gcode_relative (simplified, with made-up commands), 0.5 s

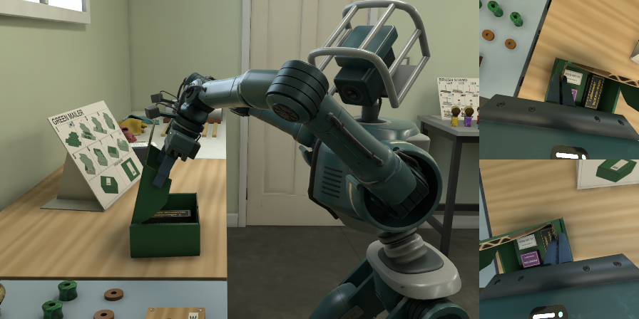R 523 -157 178, 46 -1 -89, -4 -100 -1, 2. L 520 53 178, 46 2 -89, 6 -100 1, 2. Base. Camera 462 1113 481, -11 -97 -23, -99 11 2

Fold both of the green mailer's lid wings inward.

T1 G91 G1 X-28.0 Y-0.7 Z-26.3 A0.1 B-18.6 C0.2 S0.1
T2 G91 G1 X-29.1 Y1.0 Z-25.6 A0.5 B-17.8 C0.1 S0.3
